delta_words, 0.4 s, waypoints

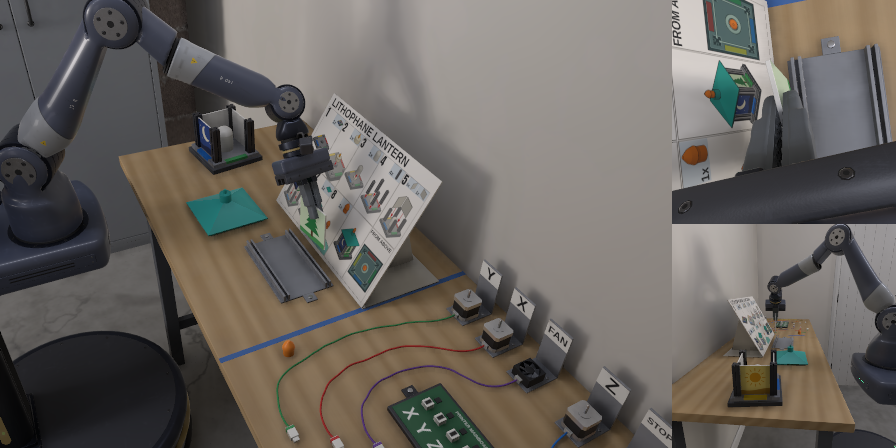R -7 704 991, 31 85 -43, -81 0 -59, 3. Base. Camera 850, 3 59 80, 100 -5 0

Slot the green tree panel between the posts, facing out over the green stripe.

R left 61 up 45 away 136 tipnear 1 ccw 29 tipright 1 close 3 B500500500
